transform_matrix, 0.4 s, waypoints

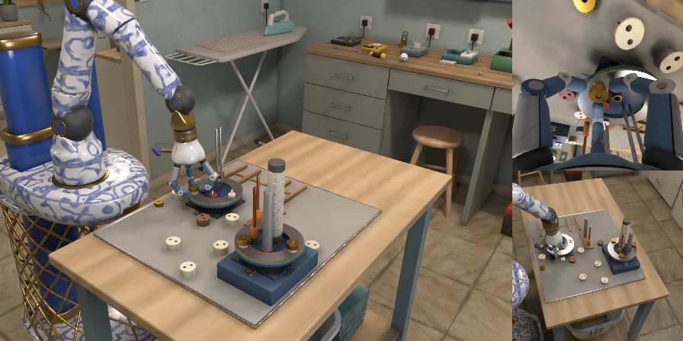R 396 119 892, 11 1 -99, 15 99 3, 35, tips 0 -26 133, 22 13 133, -22 13 132. Base. Camera 1227 -717 1538, -53 72 -45, 80 60 1
matrix: -0.983 0.149 0.111 0.396 0.151 0.989 0.012 0.119 -0.108 0.028 -0.994 0.892; gripper: 0.035; thumb: 0.000 -0.026 0.133; index: 0.022 0.013 0.133; middle: -0.022 0.013 0.132
base: 0.000 0.000 0.000

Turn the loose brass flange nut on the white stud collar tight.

matrix: -0.983 0.149 0.111 0.383 0.151 0.988 0.012 0.111 -0.108 0.029 -0.994 0.890
